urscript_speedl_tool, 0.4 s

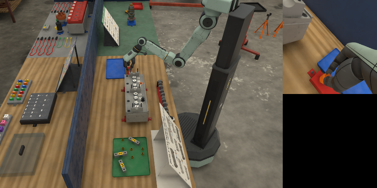R -82 1181 1625, 0 100 0, -93 0 -38, 0, tips 19 44 148, 22 69 150, 8 53 86, -13 49 76. Base. Camera 1247, 1 67 74, 100 -2 0

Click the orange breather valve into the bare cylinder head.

speedl(in_tool([0.000, 0.000, -0.096, 0.00, 0.00, 0.00]), a=5)
rq_move(255)
set_thumb([0.002, 0.008, -0.001])
set_index([0.003, -0.012, -0.004])
set_middle([0.000, 0.001, -0.015])
set_ring([0.000, 0.003, -0.010])
set_base([0.000, 0.000, 0.000])
